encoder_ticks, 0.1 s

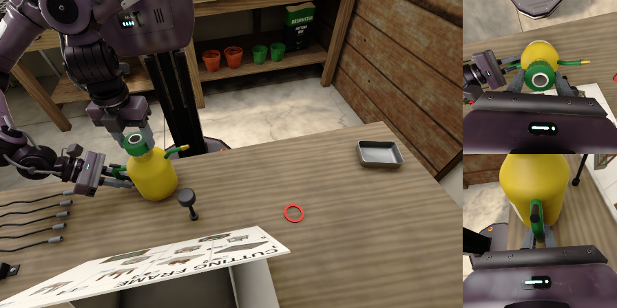R joints 33 54 -47 95 -61 17 -154, 458 -128 824, 3 79 -61, 100 -3 0, 16. L joints 114 1 -110 87 -72 25 160, 458 -53 966, -1 0 -100, 26 96 0, 59. Torso joints 697. Base. Camera 891 125 1375, -64 7 -76, 18 98 -6
2418,2665,1519,3129,1355,2239,293,16,3350,2061,797,3038,1229,2338,3873,59,697,0,0,2048

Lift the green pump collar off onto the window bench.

2417,2665,1518,3128,1356,2239,291,0,3349,2060,797,3038,1230,2337,3870,49,698,0,0,2048
